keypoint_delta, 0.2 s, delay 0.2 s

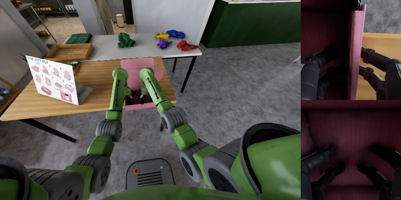R -18 642 494, 0 100 5, -99 1 -16, 58, tips 19 -32 148, 18 41 146, -18 19 147, -18 -19 147. L -188 627 466, -6 100 3, -99 -6 -16, 9, tips 19 12 145, 18 -12 144, -18 -12 144, -18 12 145. Base. Camera 1461, 0 80 60, 100 0 0

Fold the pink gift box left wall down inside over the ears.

R500516497445501493551500510t500528490i500463491m500467483r500533483 L500501502505500501497499499t500497499i500500500m500501500r500496498 B500500500
